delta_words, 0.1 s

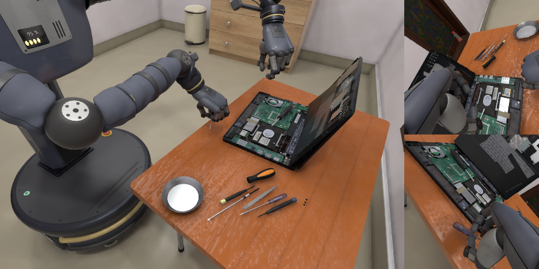R 52 461 573, 2 100 4, 98 -1 -21, 1, tips 17 35 106, 19 56 108, 7 45 63, -10 42 56, -22 42 51. L 196 309 601, 0 100 0, -19 0 98, 16, tips 17 -25 106, 17 -69 108, 6 -43 74, -10 -40 66, -21 -39 59. Camera 1003, 2 68 74, 100 -3 0

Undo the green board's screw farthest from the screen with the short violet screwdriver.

R left 3 up 20 near 10 tipaway 7 cw 1 tipright 3 close 1t501503498i501497498m500500500r500500500l501499501 L left 2 up 1 near 2 tipaway 0 close 1i500500500m499500500r500500499l500500500
